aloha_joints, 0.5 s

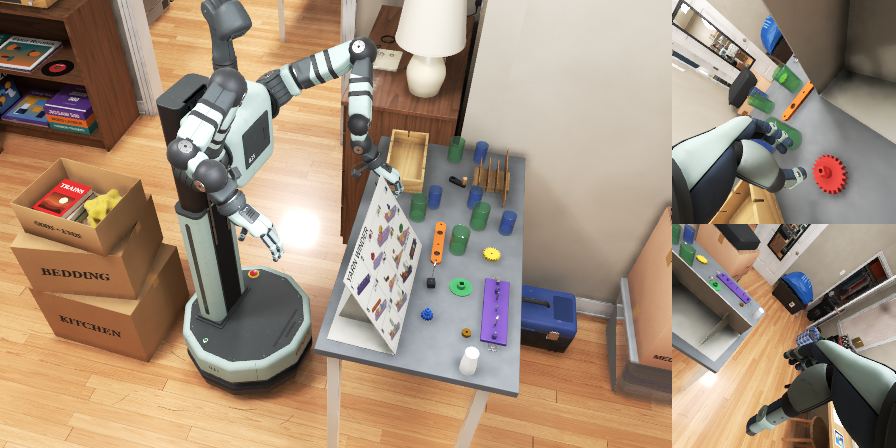R joints 157 -8 -81 109 -76 -26 -11, 383 -412 405, 0 0 -100, 100 0 0, 81, tips 13 -10 103, 18 89 104, 3 90 105, -11 90 102. L joints 121 30 42 123 53 30 4, 483 191 104, 0 1 -100, -98 -18 0, 30, tips 13 -18 104, 20 -61 105, 5 -61 105, -9 -33 55. Torso joints 758. Base. Camera 901 -1172 1382, -28 65 -71, 91 41 1
[2.118, 0.527, 0.728, 2.143, 0.930, 0.524, 0.078, 0.38, 0.013, -0.018, 0.104, 0.020, -0.061, 0.105, 0.005, -0.061, 0.105, -0.009, -0.033, 0.055, 2.738, -0.148, -1.410, 1.902, -1.321, -0.459, -0.198, 1.00, 0.013, -0.010, 0.103, 0.018, 0.089, 0.104, 0.003, 0.090, 0.105, -0.011, 0.090, 0.102, 0.758, 0.000, 0.000, 0.000]

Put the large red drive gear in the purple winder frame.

[2.030, 0.534, 0.705, 2.124, 0.893, 0.609, 0.062, 0.38, 0.012, -0.018, 0.105, 0.020, -0.061, 0.105, 0.005, -0.061, 0.105, -0.009, -0.033, 0.055, 2.737, -0.149, -1.411, 1.905, -1.320, -0.457, -0.201, 1.00, 0.013, -0.010, 0.103, 0.018, 0.089, 0.104, 0.003, 0.090, 0.105, -0.011, 0.090, 0.102, 0.759, 0.000, 0.000, -0.001]
